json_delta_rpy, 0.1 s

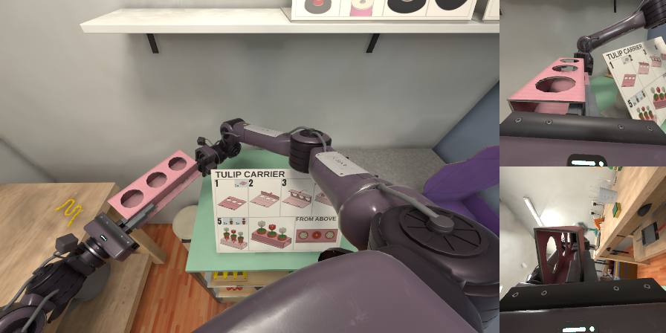R 553 -49 1092, -25 97 5, 22 10 -97, 3. L 477 54 1110, 41 -91 -1, -89 -40 -24, 3. Base. Head -32 47. Camera 124 -41 1544, 57 -35 -74, -52 -85 0

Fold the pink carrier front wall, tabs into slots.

{"right": {"grip": 0.00}, "left": {"position": {"x": -1.4, "y": -0.4, "z": -0.9}, "grip": 0.00}}
